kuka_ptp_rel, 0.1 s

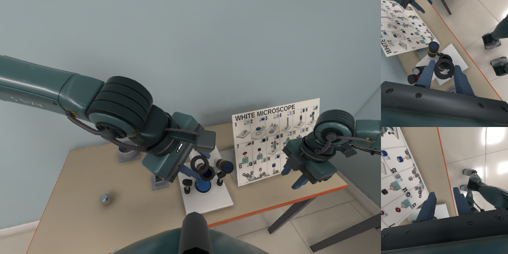R joints 97 70 -110 121 -95 76 -54, 371 -298 184, 0 1 -100, -96 -27 0, 37. L joints 111 34 -99 135 -95 53 -22, 318 -12 326, 20 -50 -84, -73 49 -47, 39. Torso joints 459. Base. Camera 113 2 615, 75 2 -66, 2 -100 0

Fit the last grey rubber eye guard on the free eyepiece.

L: PTP_REL {A1 -1.70, A2 -5.03, A3 -0.68, A4 -1.08, A5 -7.82, A6 1.69, A7 8.22}
L: GRIP(0.3)
